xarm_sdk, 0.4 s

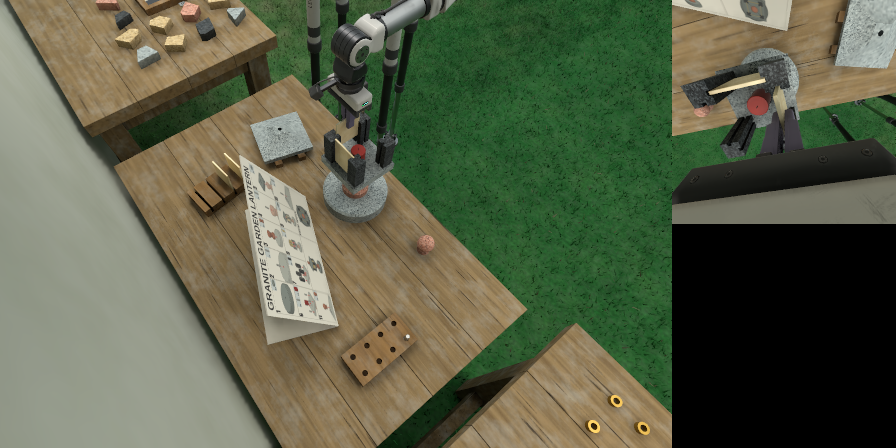R 664 205 293, -1 0 -100, -48 -88 0, 5. Base. Camera 1306 448 1042, -42 -18 -89, -40 92 0
arm.set_servo_cartesian([663.6, 204.7, 293.0, 179.8, 0.4, -28.6])
arm.set_gripper_position(35)
base.move(0.0, 0.0, 0.0)

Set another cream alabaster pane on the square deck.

arm.set_servo_cartesian([663.7, 204.4, 260.0, 179.8, 0.4, -28.6])
arm.set_gripper_position(0)
